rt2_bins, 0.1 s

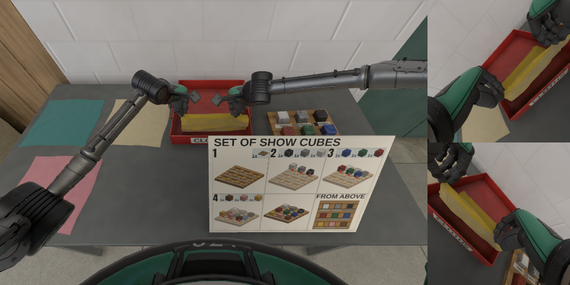R 553 -73 122, 3 -2 -100, 97 25 3, 0, tips 15 42 122, 21 55 124, 4 54 124, -13 52 122, -28 54 109. L 553 107 128, 3 0 -100, -97 25 -3, 0, tips 15 -40 123, 21 -54 125, 4 -53 124, -13 -50 122, -28 -52 109. Base. Head 0 54. Camera 79 0 621, 58 0 -82, 0 -100 0

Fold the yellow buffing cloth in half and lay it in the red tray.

0 128 128 126 128 128 128 255 128 128 128 128 128 128 128 128 128 128 128 128 128 128 128 128 128 126 128 128 128 255 128 128 128 128 128 128 128 128 128 128 128 128 128 128 128 128 128 128 128 128
